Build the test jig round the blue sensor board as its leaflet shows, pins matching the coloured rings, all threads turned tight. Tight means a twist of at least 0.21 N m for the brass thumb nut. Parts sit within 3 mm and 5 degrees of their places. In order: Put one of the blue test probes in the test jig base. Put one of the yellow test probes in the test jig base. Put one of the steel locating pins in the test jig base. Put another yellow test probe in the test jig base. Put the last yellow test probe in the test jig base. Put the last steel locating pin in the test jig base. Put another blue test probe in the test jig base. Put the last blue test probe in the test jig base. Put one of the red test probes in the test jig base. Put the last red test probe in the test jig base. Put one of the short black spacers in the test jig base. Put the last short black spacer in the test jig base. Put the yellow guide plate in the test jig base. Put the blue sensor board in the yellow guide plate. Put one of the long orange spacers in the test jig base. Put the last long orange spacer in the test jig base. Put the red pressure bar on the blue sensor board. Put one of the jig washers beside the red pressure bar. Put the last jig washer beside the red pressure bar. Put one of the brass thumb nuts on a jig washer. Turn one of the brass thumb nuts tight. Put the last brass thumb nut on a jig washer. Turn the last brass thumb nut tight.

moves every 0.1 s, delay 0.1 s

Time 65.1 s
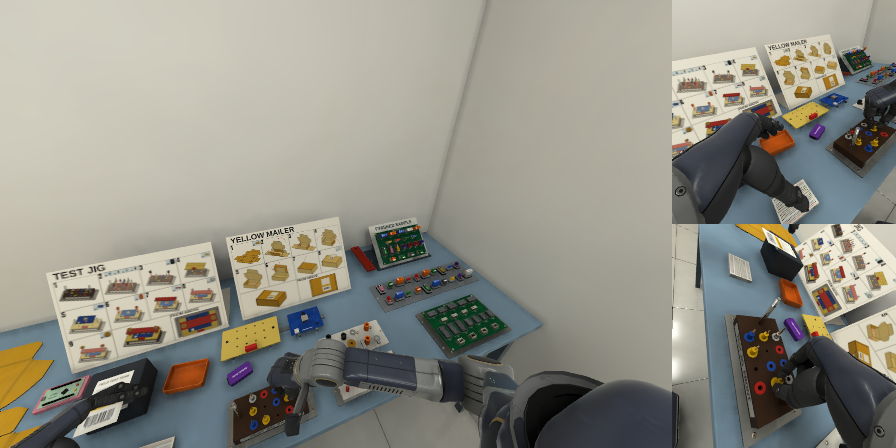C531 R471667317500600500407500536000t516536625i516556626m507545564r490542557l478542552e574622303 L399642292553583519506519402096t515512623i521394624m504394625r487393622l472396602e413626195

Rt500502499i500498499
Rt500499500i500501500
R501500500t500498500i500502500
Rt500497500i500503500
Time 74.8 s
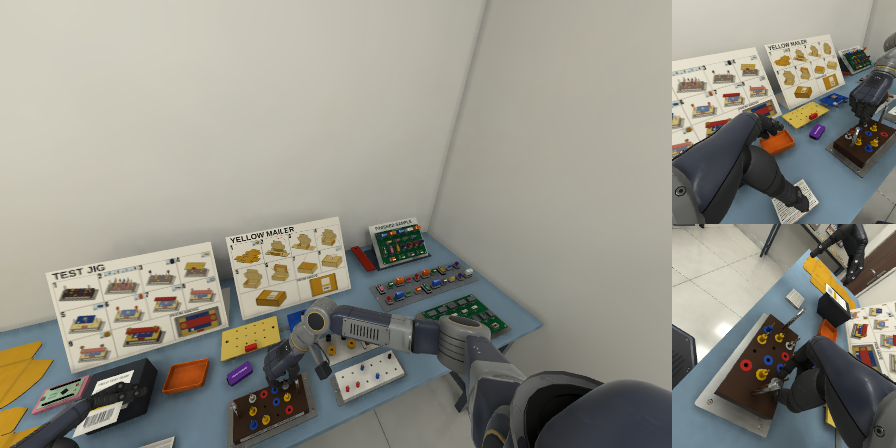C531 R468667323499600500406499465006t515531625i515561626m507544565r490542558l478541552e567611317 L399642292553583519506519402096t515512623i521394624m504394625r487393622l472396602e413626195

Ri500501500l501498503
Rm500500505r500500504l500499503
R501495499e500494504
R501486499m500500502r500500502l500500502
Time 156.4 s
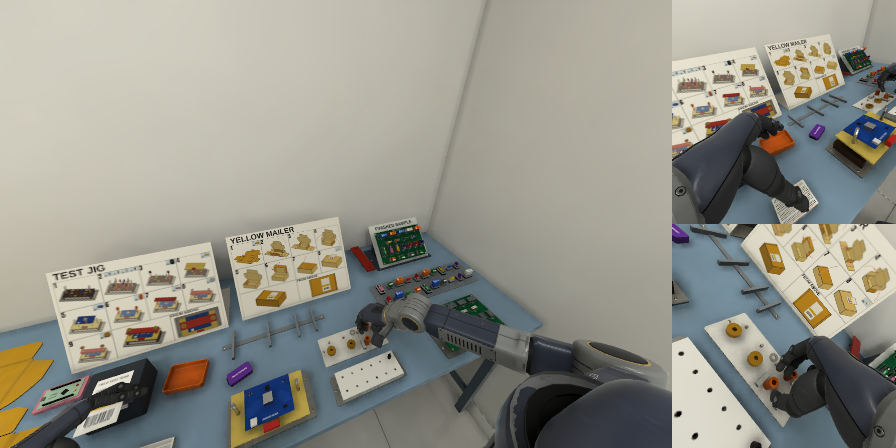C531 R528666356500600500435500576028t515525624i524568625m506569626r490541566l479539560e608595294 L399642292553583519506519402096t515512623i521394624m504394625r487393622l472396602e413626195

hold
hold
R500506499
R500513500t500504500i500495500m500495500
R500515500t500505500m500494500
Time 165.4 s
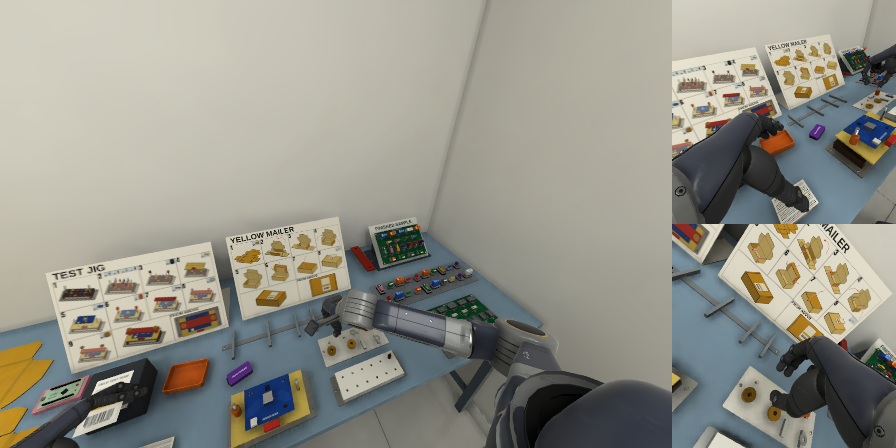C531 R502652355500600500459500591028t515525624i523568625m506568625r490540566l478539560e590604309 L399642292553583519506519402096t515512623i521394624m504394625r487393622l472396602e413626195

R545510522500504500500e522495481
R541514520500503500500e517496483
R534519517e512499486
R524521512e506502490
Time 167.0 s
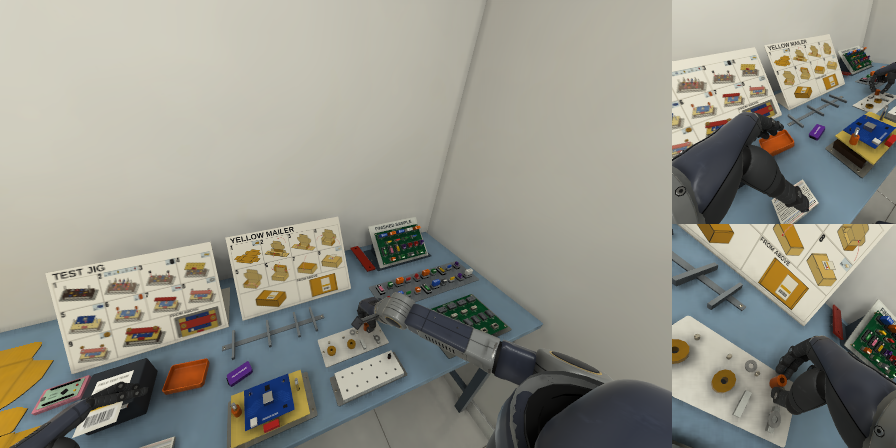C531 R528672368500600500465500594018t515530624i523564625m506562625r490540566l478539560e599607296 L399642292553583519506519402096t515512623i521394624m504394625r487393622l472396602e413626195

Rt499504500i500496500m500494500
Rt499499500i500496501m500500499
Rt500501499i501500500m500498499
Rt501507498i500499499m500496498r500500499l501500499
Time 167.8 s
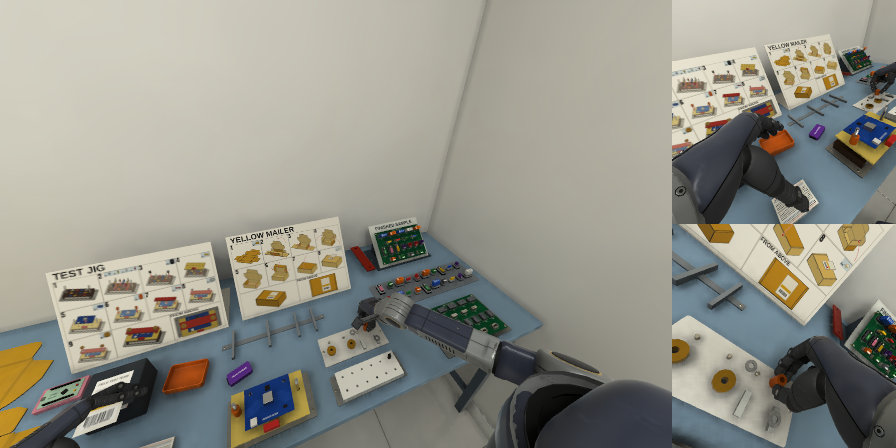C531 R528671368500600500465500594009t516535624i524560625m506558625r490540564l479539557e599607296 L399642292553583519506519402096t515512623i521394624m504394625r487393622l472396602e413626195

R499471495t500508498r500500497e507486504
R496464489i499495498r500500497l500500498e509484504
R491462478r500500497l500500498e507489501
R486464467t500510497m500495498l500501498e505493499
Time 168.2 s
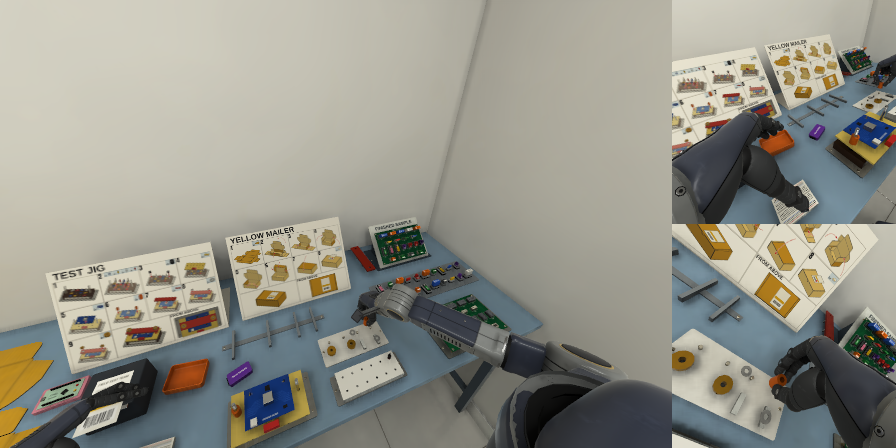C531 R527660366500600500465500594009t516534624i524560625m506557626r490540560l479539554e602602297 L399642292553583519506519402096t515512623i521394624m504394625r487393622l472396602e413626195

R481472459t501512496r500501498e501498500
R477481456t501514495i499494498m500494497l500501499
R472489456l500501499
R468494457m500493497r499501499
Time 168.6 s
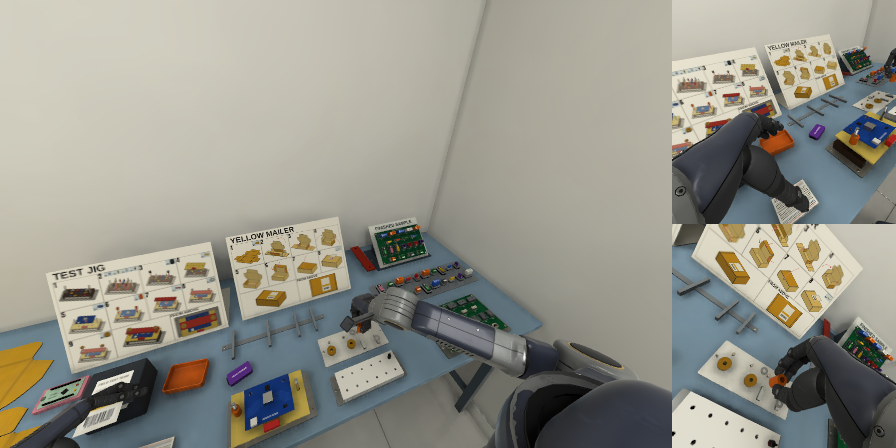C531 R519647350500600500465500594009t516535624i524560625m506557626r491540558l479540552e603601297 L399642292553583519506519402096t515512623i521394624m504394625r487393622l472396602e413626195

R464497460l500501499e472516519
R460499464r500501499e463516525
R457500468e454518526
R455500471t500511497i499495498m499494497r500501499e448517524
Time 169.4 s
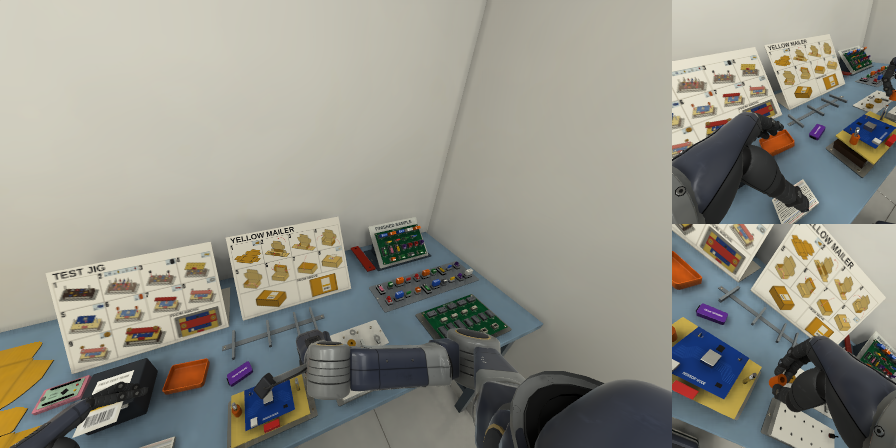C531 R484645321500600500465500594009t515535624i524560625m506557625r490543556l478541551e568615313 L399642292553583519506519402096t515512623i521394624m504394625r487393622l472396602e413626195

R490499494e487501502
hold
hold
hold
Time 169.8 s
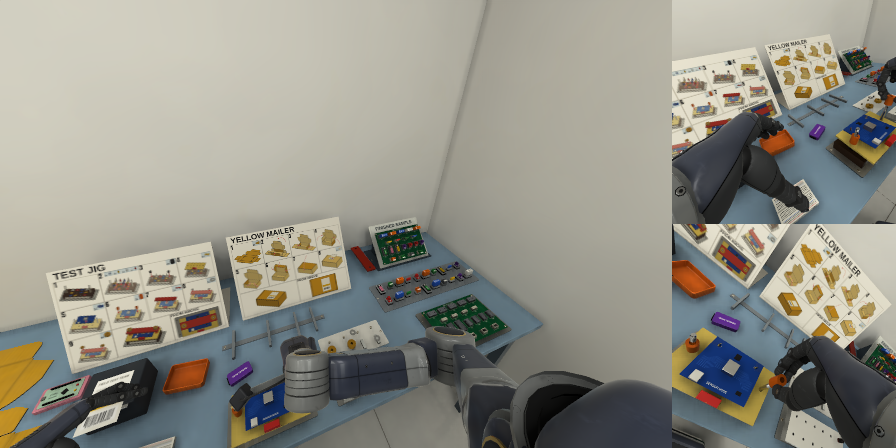C531 R478646319500600500464500593009t515534625i524560625m506557626r490543556l478541551e561616314 L399642292553583519506519402096t515512623i521394624m504394625r487393622l472396602e413626195

hold
hold
R501503500501500498500
R502507500502500497500
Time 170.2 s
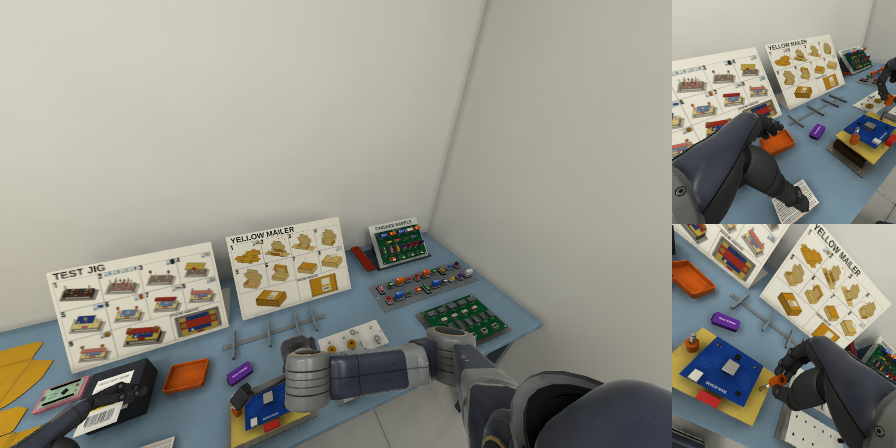C531 R478646319500600500464500593009t515534625i524560625m506557626r490543556l478541551e561616314 L399642292553583519506519402096t515512623i521394624m504394625r487393622l472396602e413626195

R502510499
R501511499501500499500
R501512500
R501511499
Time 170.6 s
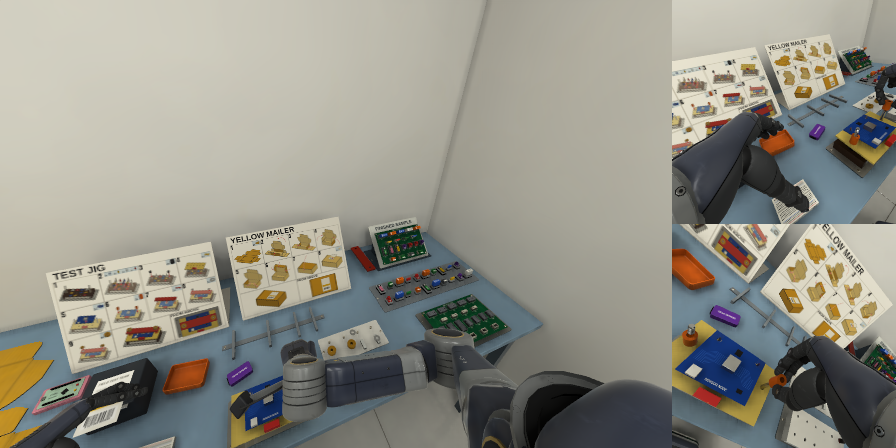C531 R479650319504600502464499593009t515534625i524560625m506557626r490543556l478541551e561617314 L399642292553583519506519402096t515512623i521394624m504394625r487393622l472396602e413626195

R501507499
hold
hold
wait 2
R501506500
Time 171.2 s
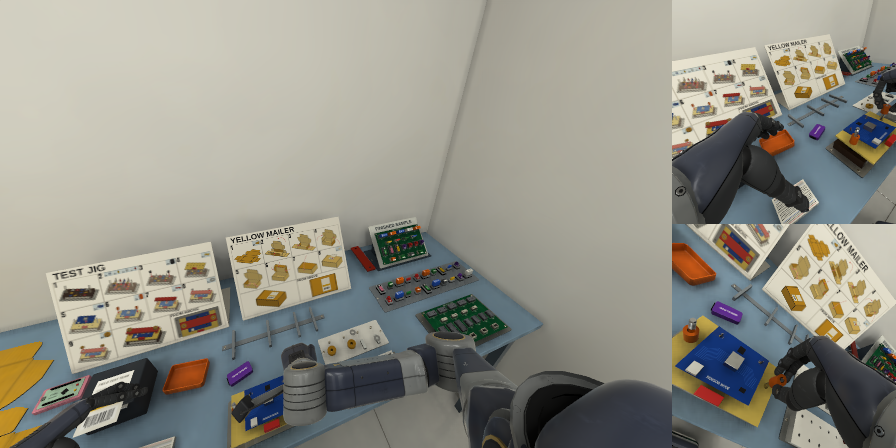C531 R479653319503600502464499593009t515534625i524560625m506557626r490543556l478541551e561617313 L399642292553583519506519402096t515512623i521394624m504394625r487393622l472396602e413626195

R501514500e503501498
R501515499e503501498
R501512499e502502498
R501507499
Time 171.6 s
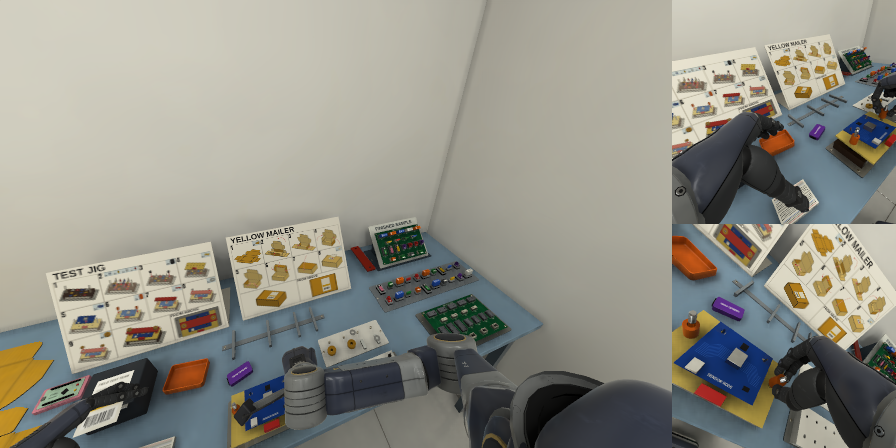C531 R479658319504600502464499593009t515534625i524560625m506557626r490543556l478541551e562618312 L399642292553583519506519402096t515512623i521394624m504394625r487393622l472396602e413626195

hold
hold
hold
Rt501507498i499497499m500496498
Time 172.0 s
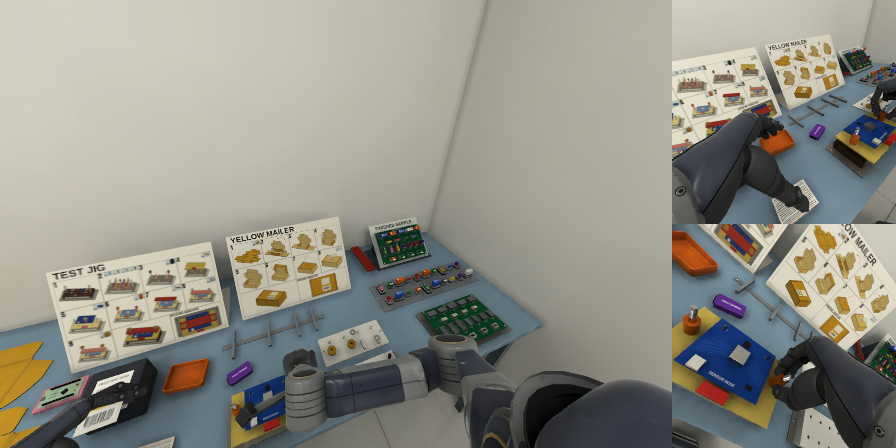C531 R479660319503600502464499593009t515534625i524560625m506557626r490543556l478541551e563618312 L399642292553583519506519402096t515512623i521394624m504394625r487393622l472396602e413626195

Rt500502499i500499499m500499499
Rt500499500i500501500m500501500
Rt500498500i500502500m500502500
Rt500497500i500504500m500503500
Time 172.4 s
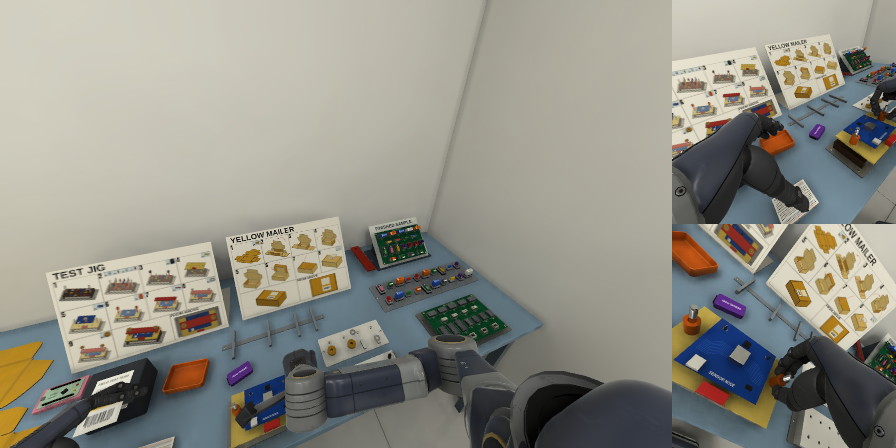C531 R479659319503600502464499593011t516533625i524560625m506558626r490543556l478541551e563618312 L399642292553583519506519402096t515512623i521394624m504394625r487393622l472396602e413626195

Rt500496500i500504500m500504500
Rt500494500i500507500m500509500r500498504l500500503
Ri500504501r500499503l500499503
Rr500498507l501498506
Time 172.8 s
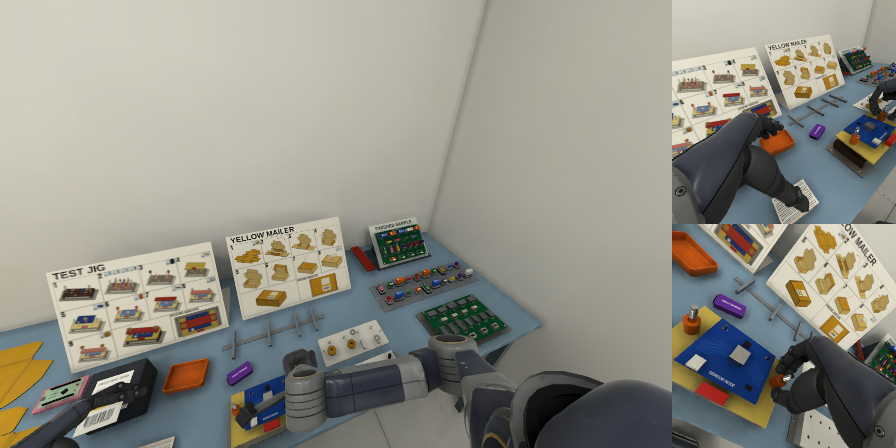C531 R479659319503600502464499593021t515529625i524566625m506563626r490543557l478541552e563618312 L399642292553583519506519402096t515512623i521394624m504394625r487393622l472396602e413626195

Rr500499504l500499503
R501498499r500500504l500500503
R501489499r500500502l500500502
R501478501r500500502
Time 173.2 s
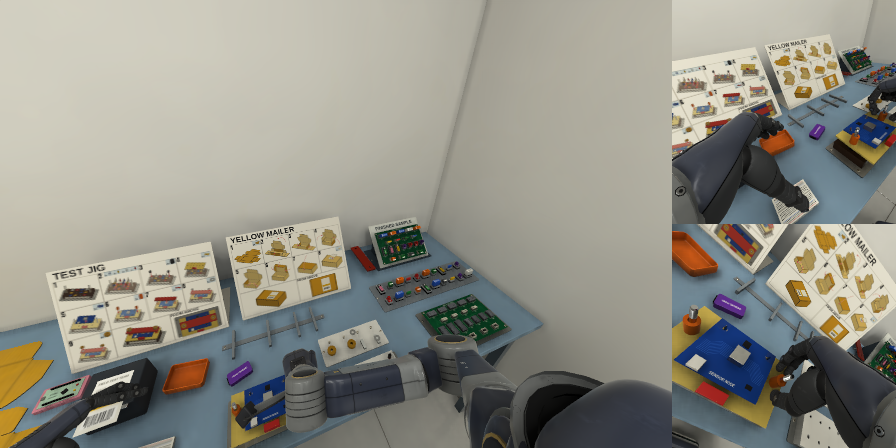C531 R479659319503600502464499593027t515526625i524568626m506568626r490541563l478540557e563618312 L399642292553583519506519402096t515512623i521394624m504394625r487393622l472396602e413626195

R504471506r500500502
R507471511500499500500t500499500i500501500m500501500l501500501e503488510
R508480513499494500500r500499501
R508489513499488500500t500498500i500502500m500502500
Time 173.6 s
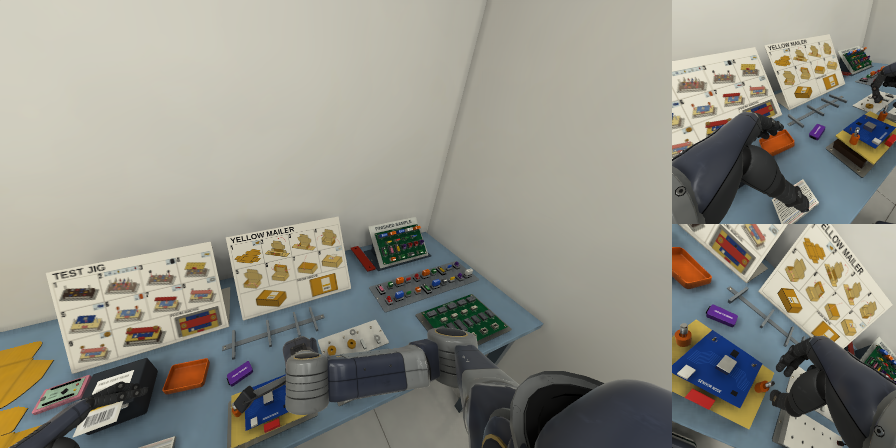C531 R480648321503600502464499593028t515526625i524568626m506569626r490541565l478540559e562615315 L399642292553583519506519402096t515512623i521394624m504394625r487393622l472396602e413626195

R508494512500484500500l500499501
R508496511500483501500t500497500i500503500m500502500
R508497511499482501500
R508498511499482500500t500497500i500502500m500502500e527483499
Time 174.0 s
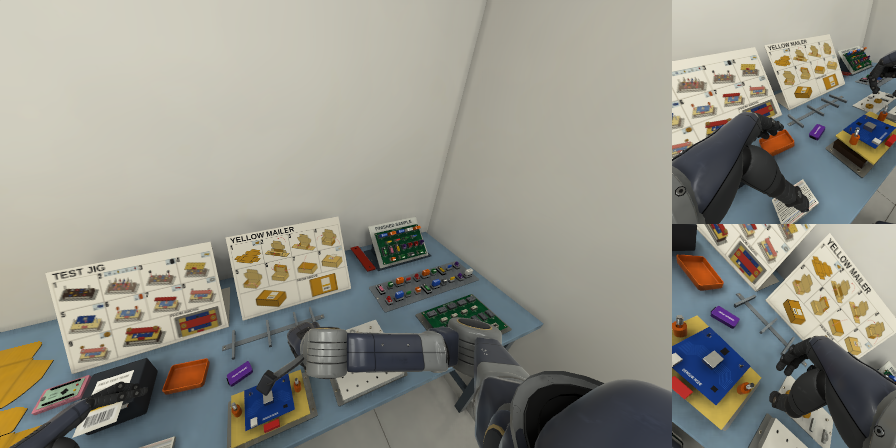C531 R483645327503600502444500583032t515524625i524570626m506571626r490540566l478539560e573610315 L399642292553583519506519402096t515512623i521394624m504394625r487393622l472396602e413626195

R510499512500482500500i500502500e525481499
R511499512500482501500t500497500i500502500m500503500
R512499512499482501500
R514499512499482500500t500498500i500502500m500503500
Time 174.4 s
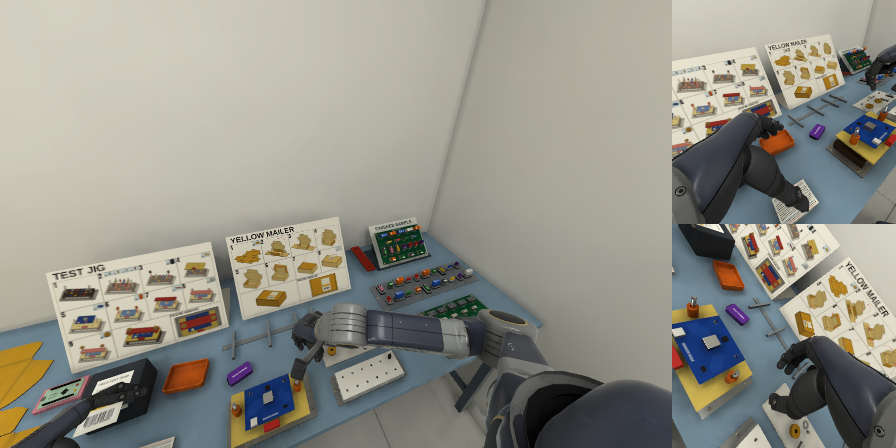C531 R486644333502600502423500564037t515521625i524573626m506573626r490540566l478539560e584602314 L399642292553583519506519402096t515512623i521394624m504394625r487393622l472396602e413626195

R514499511499482500500t500498500
R514499509499482501500t500497500i500503500m500502500
R514500508500482501500
R514500507500482500500t500497500i500503500m500502500
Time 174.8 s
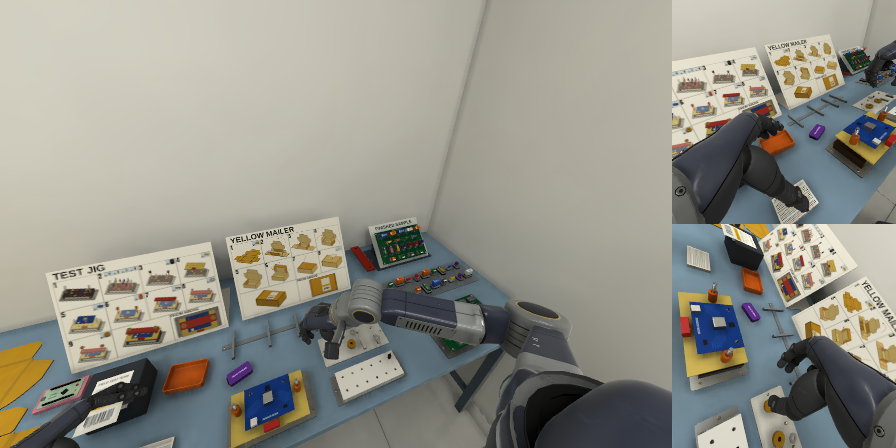C531 R492644338501600500409501541043t515518625i524575626m506576626r490540566l478539560e593594313 L399642292553583519506519402096t515512623i521394624m504394625r487393622l472396602e413626195

R513499506499482500500m500502500e507488500
R512499505499482500500t500498500i500502500m500503500e505492500
R512500504500482500500t500498500e501498500
R512500504500484500500e501501499
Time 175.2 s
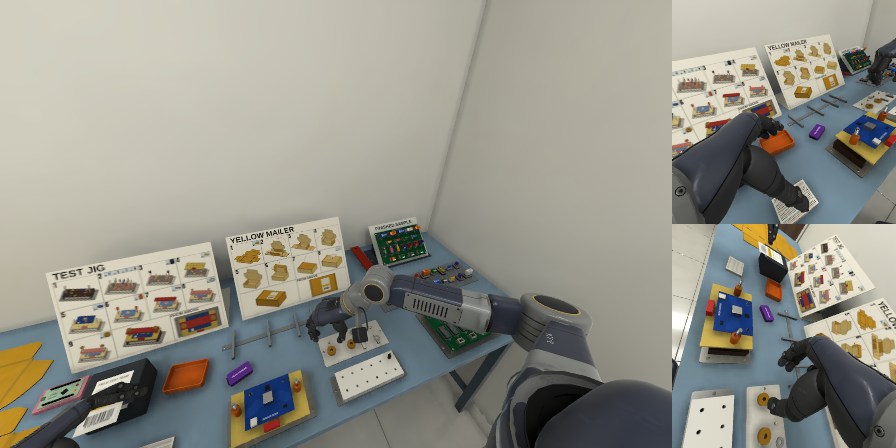C531 R498644341501600500401501514048t515515625i524578626m507578626r490540566l478539560e596590312 L399642292553583519506519402096t515512623i521394624m504394625r487393622l472396602e413626195

R515499505500490501500e503501496
R516499505
R511500503
hold
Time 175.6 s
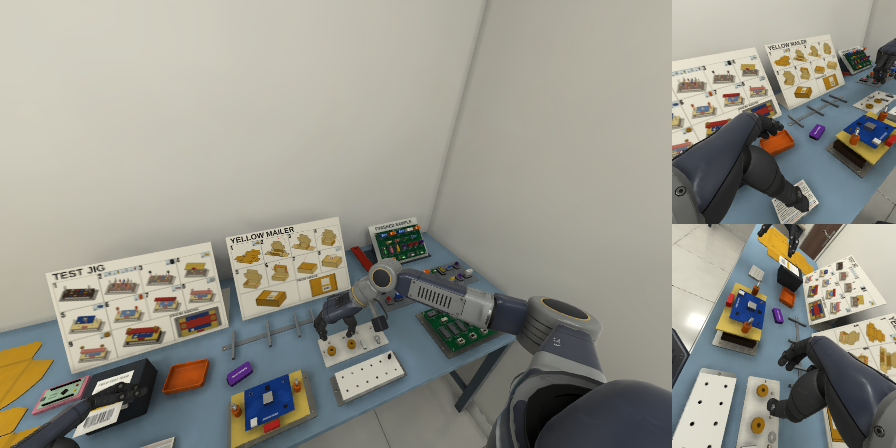C531 R504644343500600500400500499050t515514625i524579626m507580626r490540566l478539560e598590310 L399642292553583519506519402096t515512623i521394624m504394625r487393622l472396602e413626195

hold
hold
hold
hold
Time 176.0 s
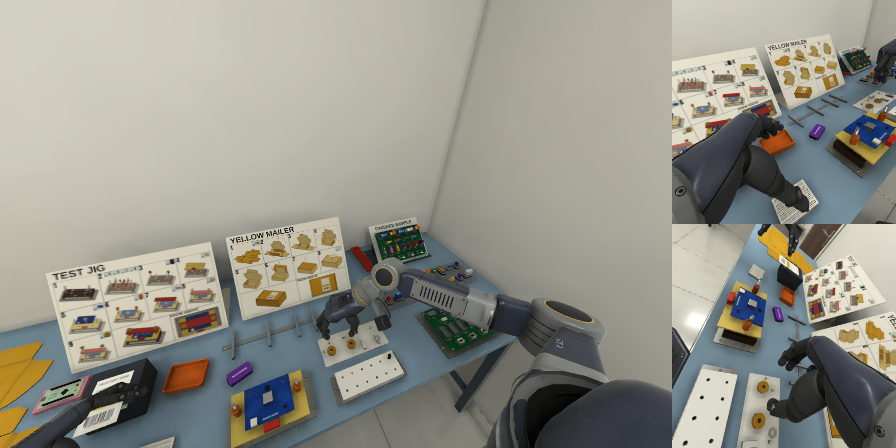C531 R504644344500600500400500499050t515514625i524579626m507580626r490540566l478539560e598590310 L399642292553583519506519402096t515512623i521394624m504394625r487393622l472396602e413626195

B504496500
B510488500
B517479500
R503501504499500500500 B524471500
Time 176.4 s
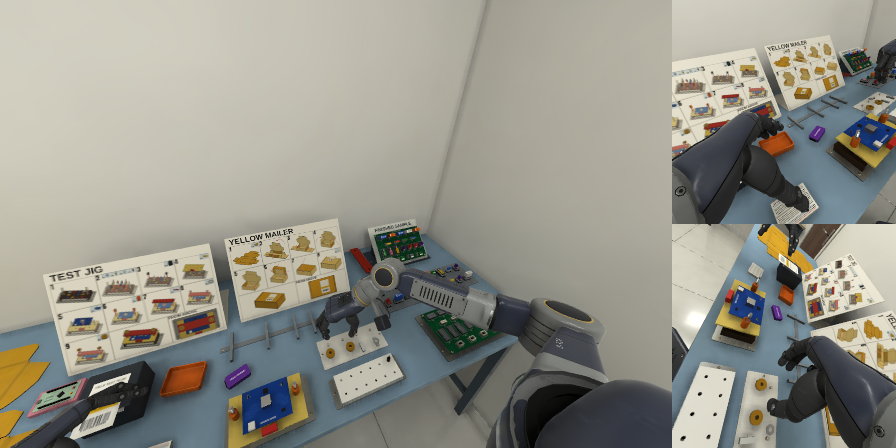C531 R505644345500600501400500499050t515514625i524579626m507580626r490540566l478539560e598590310 L399642293553582520507519402096t515512623i521394624m504394625r487393622l472396602e413626196

R504501503 B530464500
B534458500
B537454500
B539451500
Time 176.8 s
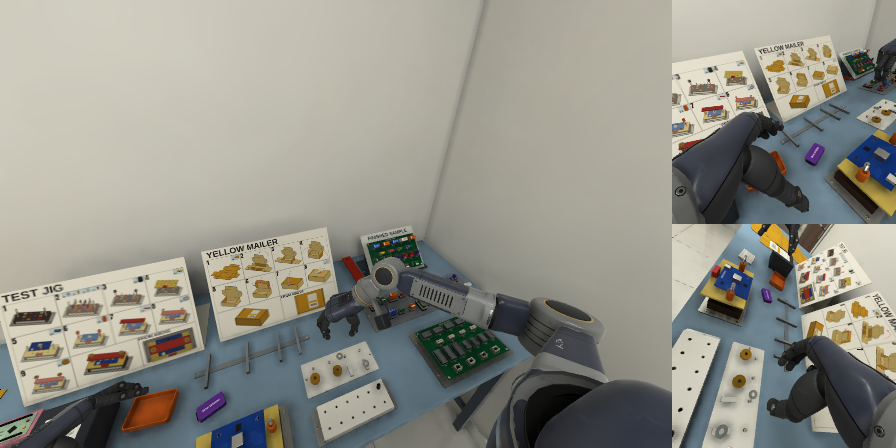C531 R505644344500600500400500499050t515514625i524579626m507580626r490540566l478539560e597590307 L399642292553583519506519402096t515512623i521394624m504394625r487393622l472396602e411626193

B541450500
B541451500
B539453500
B536456500
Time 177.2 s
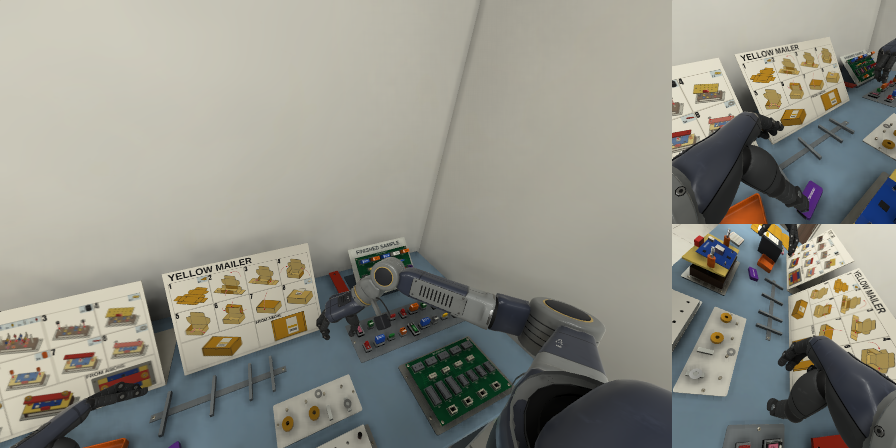C531 R504644344500600499400500499050t515514625i524579626m507580626r490540566l478539560e596590307 L398642292553583519506519402096t515512623i521394624m504394625r487393622l472396602e411626192

B532460500
B527466500
B522474500
B515482500
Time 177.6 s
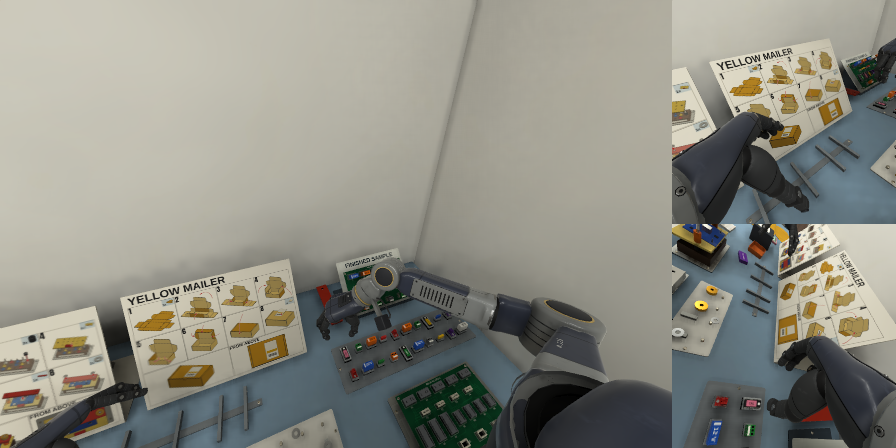C531 R504644343500600499400500499050t515514625i524579626m507580626r490540566l478539560e596590307 L398642291553583519506519402096t515512623i521394624m504394625r487393622l472396602e411626192

B508490500
hold
hold
hold
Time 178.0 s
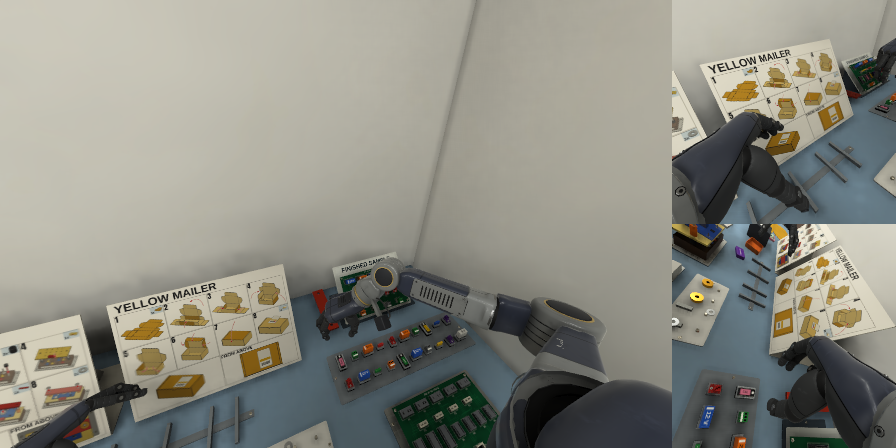C531 R504644343500600499400500499050t515514625i524579626m507580626r490540566l478539560e598590309 L398642291553583519506519402096t515512623i521394624m504394625r487393622l472396602e413626194

hold
hold
hold
hold
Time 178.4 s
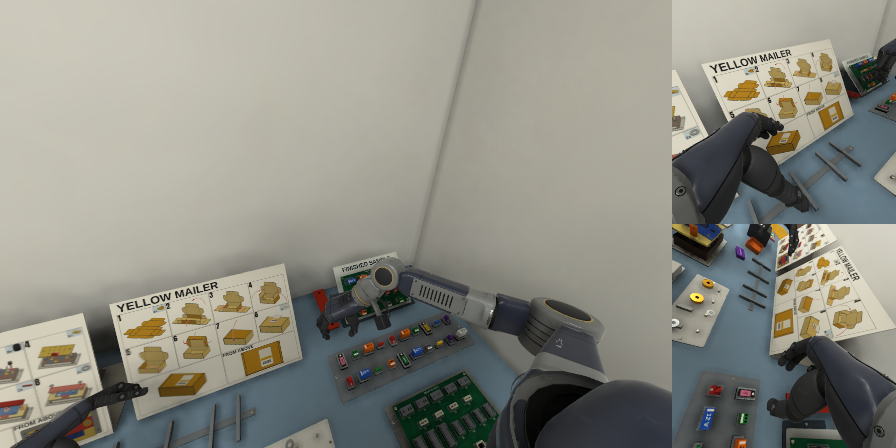C531 R505644344500600500400500499050t515514625i524579626m507580626r490540566l478539560e598590310 L399642292553583519506519402096t515512623i521394624m504394625r487393622l472396602e413626195

hold
hold
hold
R497504507501496500500
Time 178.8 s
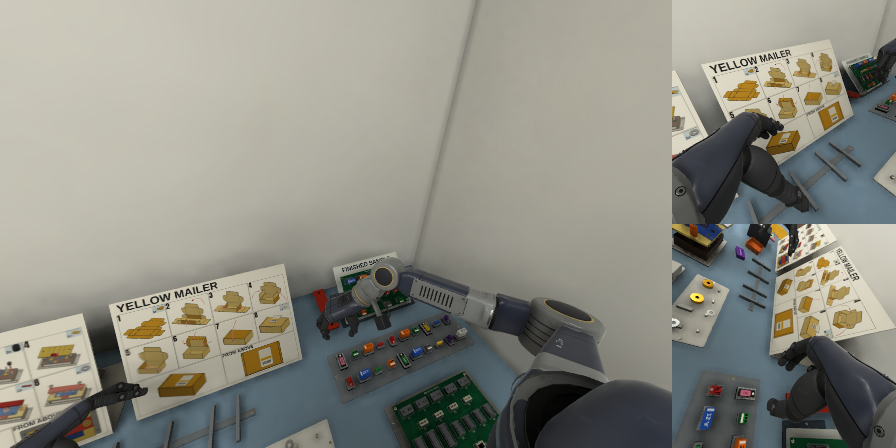C531 R505644344500600500400500499050t515514625i524579626m507580626r490540566l478539560e598590310 L399642292553583519506519402096t515512623i521394624m504394625r487393622l472396602e413626195

R494508516501492499500
R491512524502489499500
R489514529503487499500
R489515530503485498500e467501522
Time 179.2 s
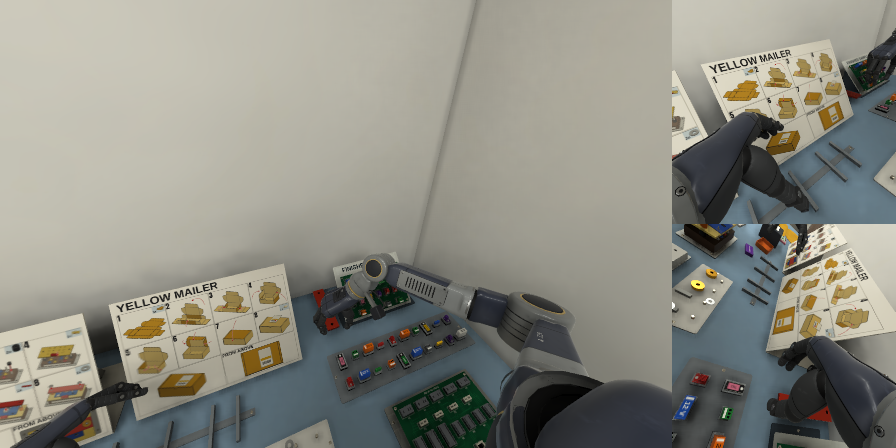C531 R501649352501600502401502486050t515514625i524579626m507580626r490540566l478539560e592592315 L399642292553583519506519402096t515512623i521394624m504394625r487393622l472396602e413626195

R490516529503485498500e465499522
R492516528503487499500e466501518
R493517527503490499500
R494518527
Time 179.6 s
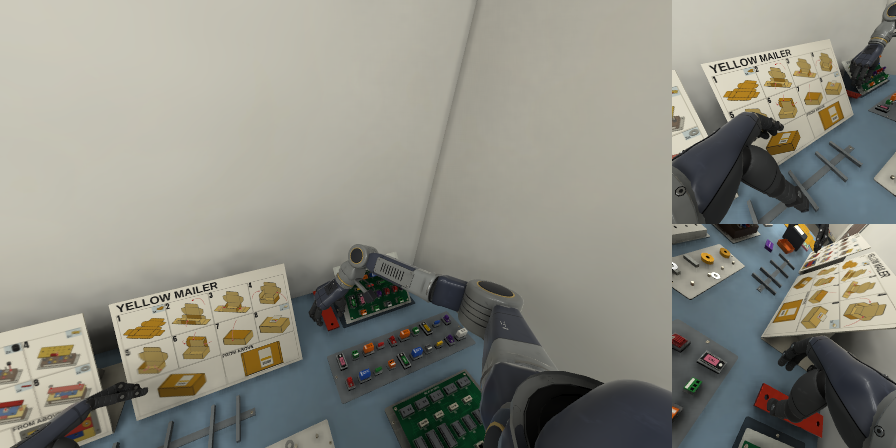C531 R497656365503600506406505465050t515514625i524579626m507580626r490540566l478539560e577593323 L399642292553583519506519402096t515512623i521394624m504394625r487393622l472396602e413626195

R495519525
R497516519
R499512512
R500505505
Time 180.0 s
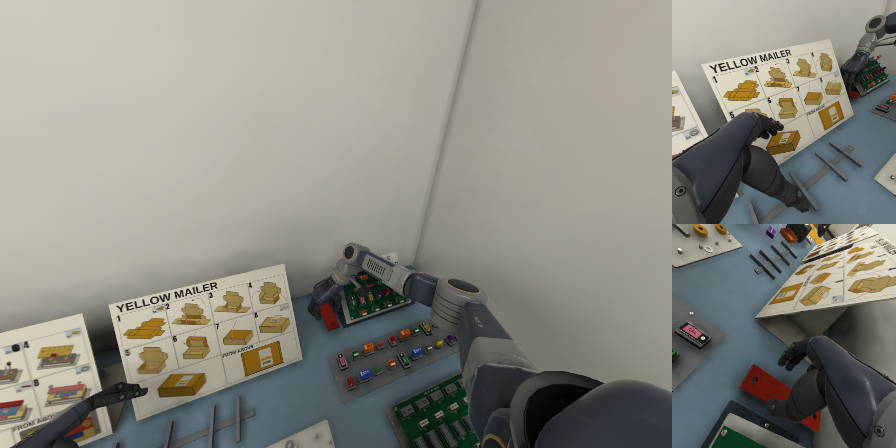C531 R495664375503600507407505463050t515514625i524579626m507580626r490540566l478539560e564595327 L399642292553583519506519402096t515512623i521394624m504394625r487393622l472396602e413626195

hold
R501499500
hold
hold
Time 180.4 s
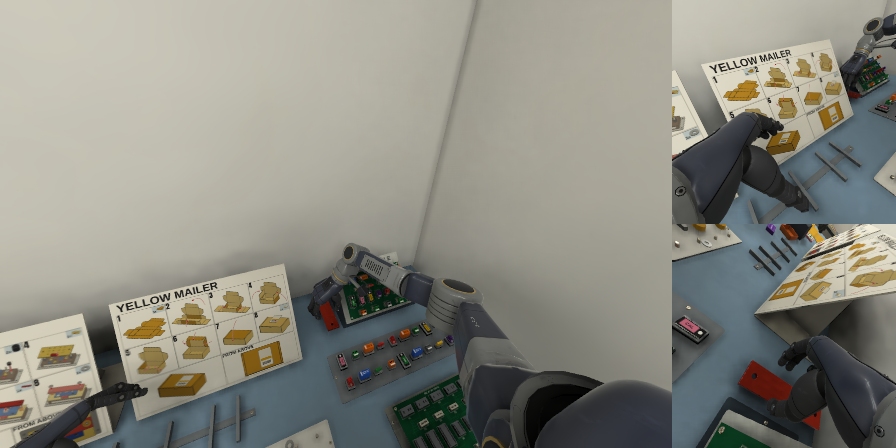C531 R495665376503600507407506463050t515514625i524579626m507580626r490540566l478539560e562595327 L399642292553583519506519402096t515512623i521394624m504394625r487393622l472396602e413626195

R503507501500499500500
R504514503499499501500t500505500i500495500m500495500
R503515502t500506500i500494500m500494500
R501513500i500494500m500494500
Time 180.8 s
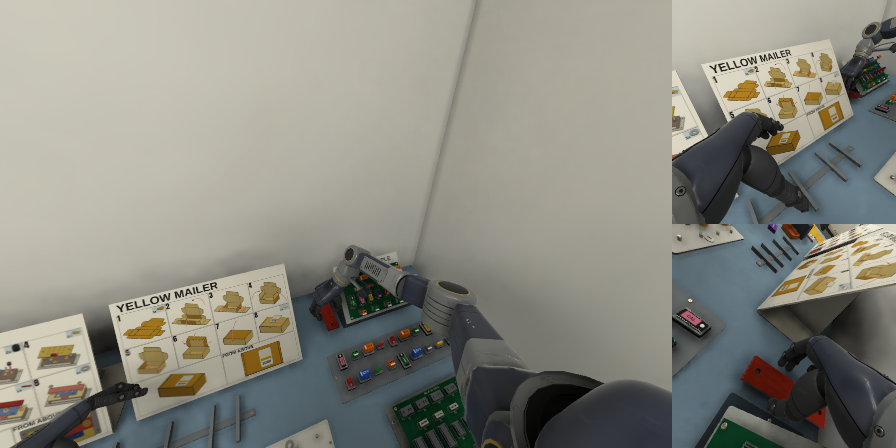C531 R495669377502600506407504462046t515516625i524576626m507577626r490540566l478539560e560596327 L399642292553583519506519402096t515512623i521394624m504394625r487393622l472396602e413626195

R501507499t500505500i500493500m500494500
R501502499t500500499i500498500m500494500
Rt501505499i499496499m500497499
Rt502517497i499492498m499494497r500500498l501501498
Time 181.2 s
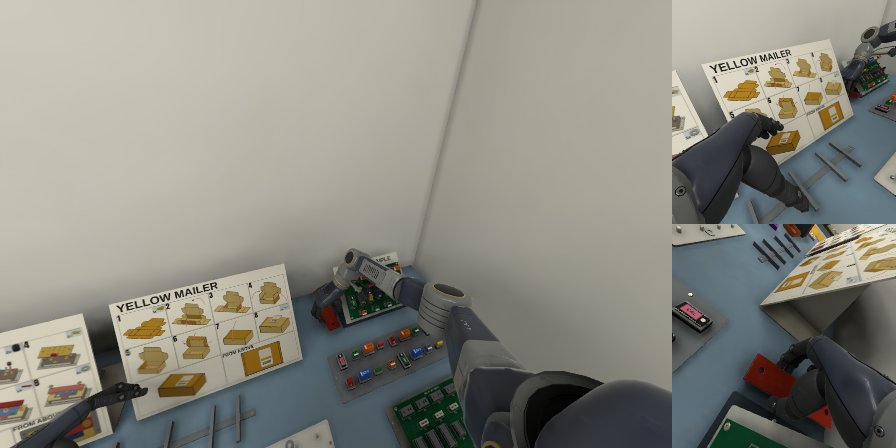C531 R495672378502600506407504462039t515517624i524572626m507572626r490540566l478539560e558598327 L399642292553583519506519402096t515512623i521394624m504394625r487393622l472396602e413626195

Rt503529493i499488497m499490496r500500497
Rt503531491i499486496m499488495l501501497
Ri498485496m500487495r500500497
Ri498484496r500500497l501500498
R500498499l500500498
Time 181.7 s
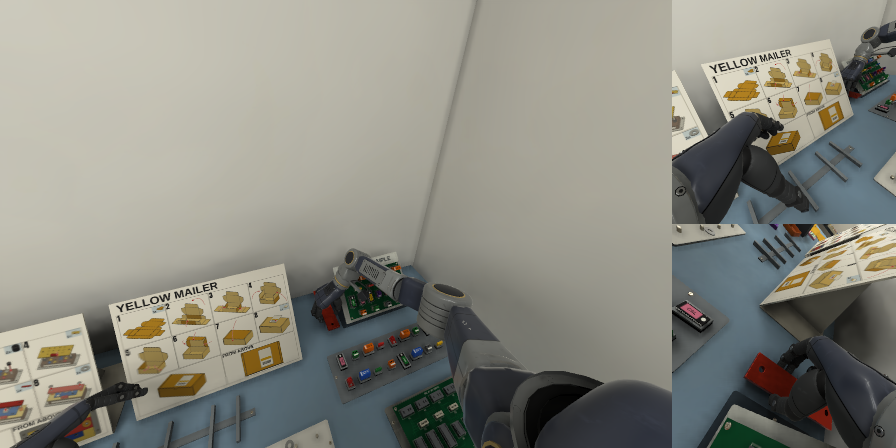C531 R496672378502600506407504462036t515520624i524571625m506571625r490540563l479540557e558598327 L399642292553583519506519402096t515512623i521394624m504394625r487393622l472396602e413626195

R499494498t502529492r500500497l500500498
R499490497
R499487495r500501497l500501498e508493502
R499485491e512492501
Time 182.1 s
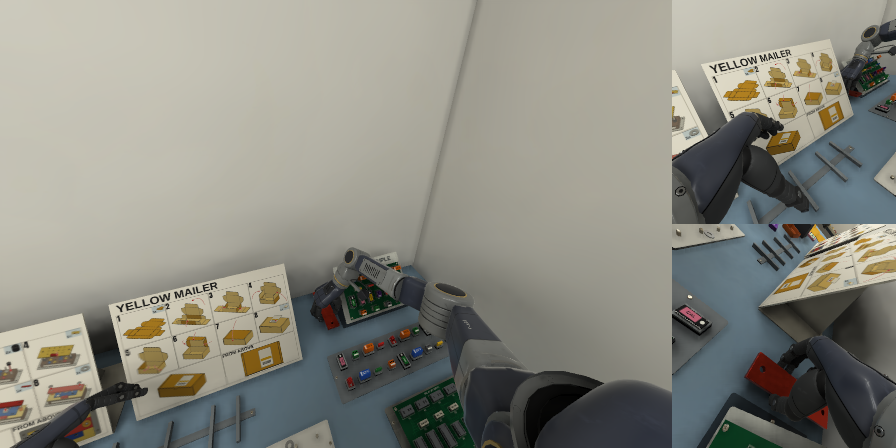C531 R495670377502600506407504462036t515520624i524571626m507571625r490540559l479540554e559597327 L399642292553583519506519402096t515512623i521394624m504394625r487393622l472396602e413626195

R500482487
R500479483r500501498l500501498
R501478482
R501479483
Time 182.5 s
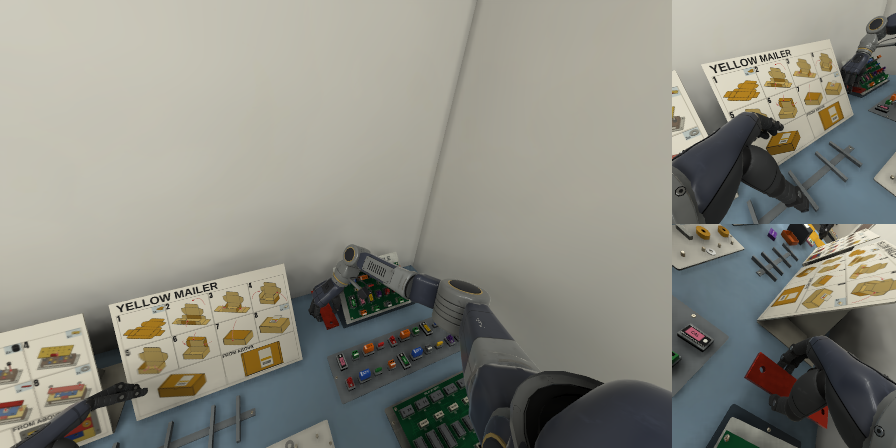C531 R495663372502600506407505462036t515520624i524571626m507571625r490541557l478541552e567595326 L399642292553583519506519402096t515512623i521394624m504394625r487393622l472396602e413626195

R501484486r500502499
R500489489
R500494494
hold
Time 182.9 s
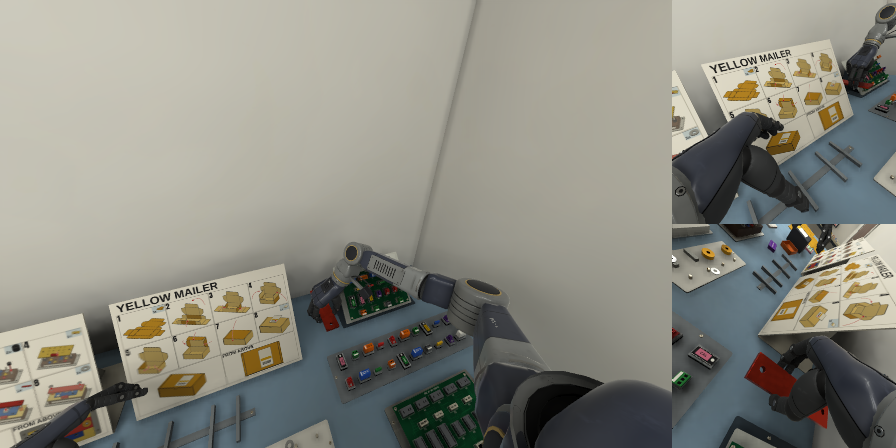C531 R495656366502600506407505462036t515520624i524571626m507571625r490543556l478542551e573593325 L399642292553583519506519402096t515512623i521394624m504394625r487393622l472396602e413626195

hold
R501496494501502500500
R502493487501504500500e514496496
R503490479502506501500e520496493
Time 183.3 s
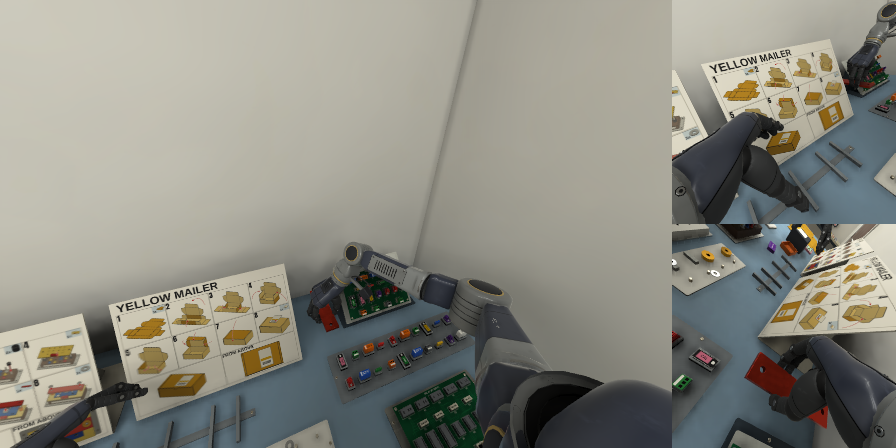C531 R495655365503600507407505464036t515520624i524571626m507571625r490543556l478542551e574593324 L399642292553583519506519402096t515512623i521394624m504394625r487393622l472396602e413626195

R503487473502508501500e525496489
R503484466502511501500
R501483461503513501500
R495484460503512500500
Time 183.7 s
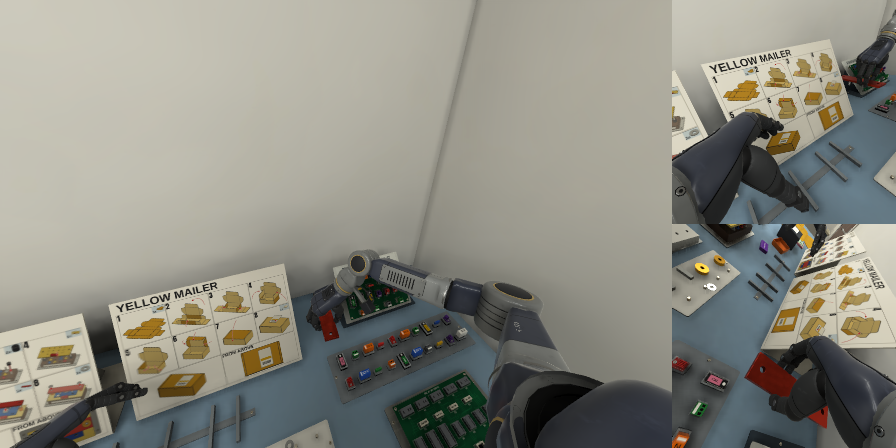C531 R496650354503600509403505476036t515520624i524571626m507571625r490543556l478542551e585591320 L399642292553583519506519402096t515512623i521394624m504394625r487393622l472396602e413626195

R488486462502512500500e509489498
R485490470501513501500e501490503
R486494479500515501500
R487496484500516500500
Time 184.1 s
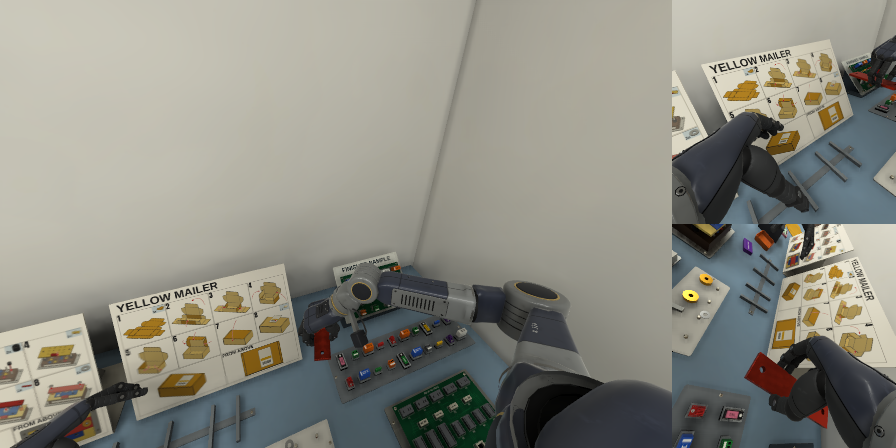C531 R492644339504599512400505495036t515520624i524571626m507571625r490543556l478542551e590587318 L399642292553583519506519402096t515512623i521394624m504394625r487393622l472396602e413626195

R486497485500517500500
R486497485500518500500
R485497486500518500500
R484497486501518500500
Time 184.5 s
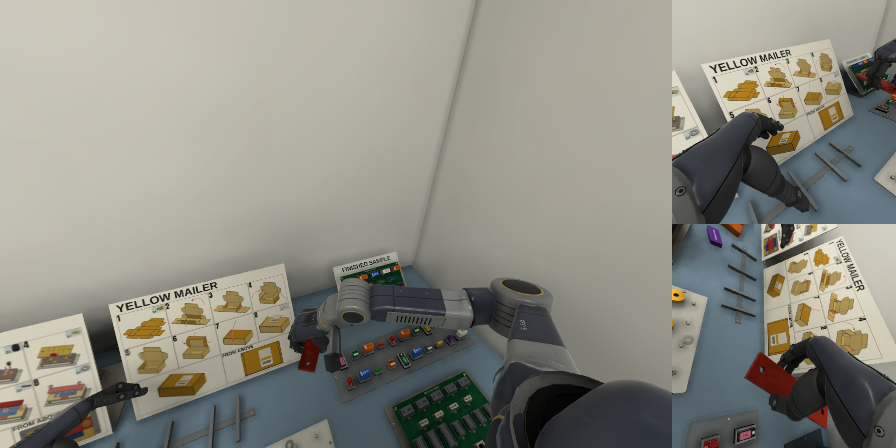C531 R486643332507599511402505521036t515520624i524571626m507571625r490543556l478542551e586588320 L399642292553583519506519402096t515512623i521394624m504394625r487393622l472396602e413626195

R483497486501518500500
R481498486500518501500
R480499487500518501500e463512508
R480498486501518500500e459509509
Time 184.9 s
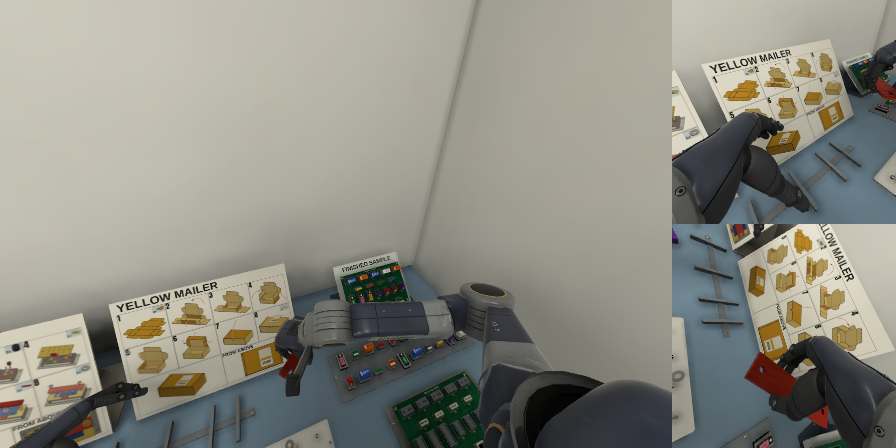C531 R478642326510599509412505546036t515520624i524571626m507571625r490543556l478542551e574595324 L399642292553583519506519402096t515512623i521394624m504394625r487393622l472396602e413626195

R479498486501518500500e457509507
R479499486500518500500e456508504
R479499486500518500500
R479499486501518500500
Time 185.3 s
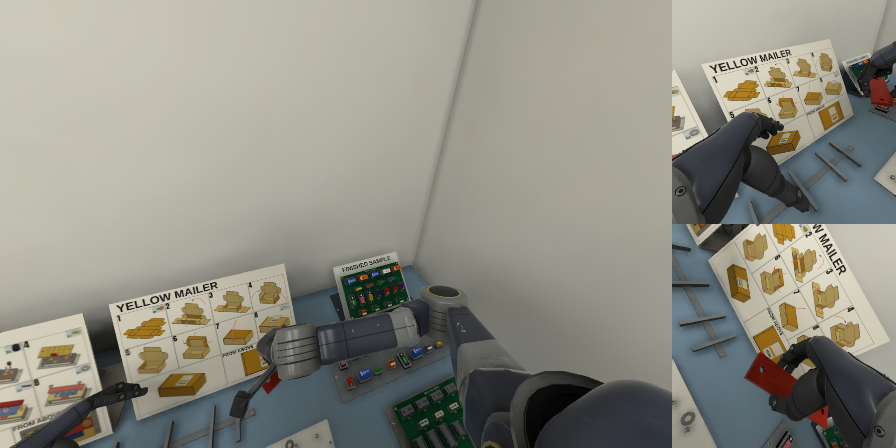C531 R468642320512599506428504569036t515520624i524571626m507571625r490543556l478542551e555599326 L399642292553583519506519402096t515512623i521394624m504394625r487393622l472396602e413626195

R480499486501518500500
R480498486500517500500
R481498487500516500500
R485499489501514500500
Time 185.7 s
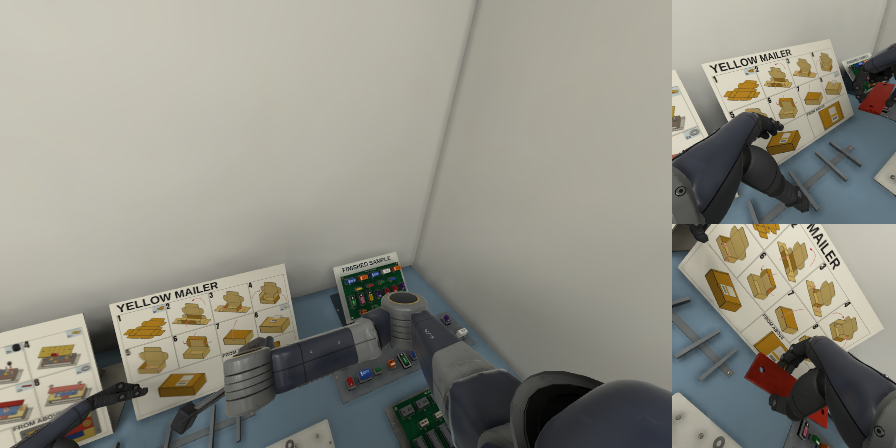C531 R459642314513599503449504586036t515520624i524571626m507571625r490543556l478542551e536602324 L399642292553583519506519402096t515512623i521394624m504394625r487393622l472396602e413626195

R489499491501510500500e476498494
R493499494500506500500e485497497
R497499497500504500500
R500499499
